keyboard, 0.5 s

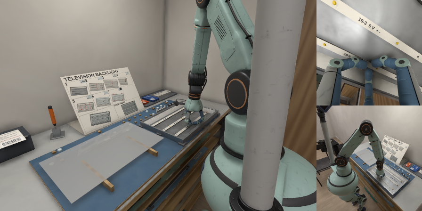R 185 423 786, -1 100 1, 63 0 77, 13, tips 0 -14 130, 14 6 132, -13 6 131. Base. Camera 440, 1 37 93, 100 -1 0

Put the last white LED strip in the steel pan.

> r1 z13 thumb 0 -6 2 index 2 1 1 middle -5 4 2
